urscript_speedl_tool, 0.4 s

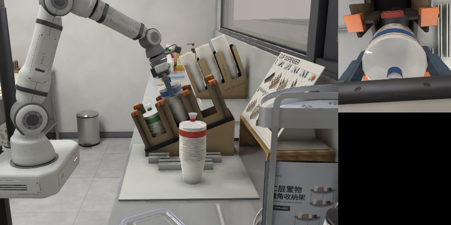R 6 312 1466, 36 93 0, 1 0 -100, 88. Camera 573, 0 26 96, 100 1 0

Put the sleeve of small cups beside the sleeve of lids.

speedl(in_tool([-0.005, -0.001, 0.106, 0.00, 0.00, 0.00]), a=5)
rq_move(54)
